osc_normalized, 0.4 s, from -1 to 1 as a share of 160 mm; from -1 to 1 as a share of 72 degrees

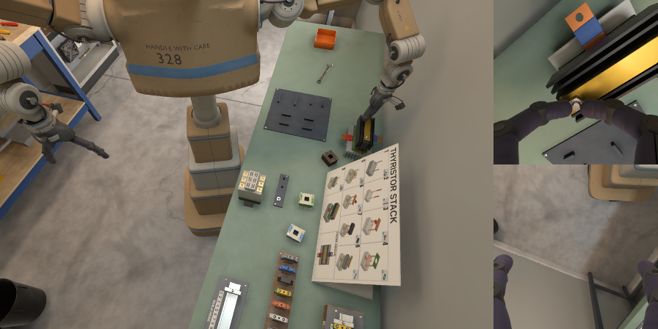R 314 -352 290, 0 0 -100, 0 100 0, 126, tips 0 -74 146, 0 74 147. L 137 648 125, -1 0 -100, 56 -83 0, 7, tips 0 12 130, 0 -11 132. Base. Camera 773 87 918, -51 6 -86, 12 99 -1

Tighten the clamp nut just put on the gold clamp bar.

[0.000, 0.000, 0.000, 0.000, 0.000, 0.000, -1.00, 0.000, 0.000, 0.000, 0.000, 0.000, 0.000, 0.003, 0.000, 0.001, -0.002, 0.001, -0.018, 0.70, 0.000, 0.075, 0.021, 0.000, -0.105, 0.037, 0.000, 0.000, 0.000]
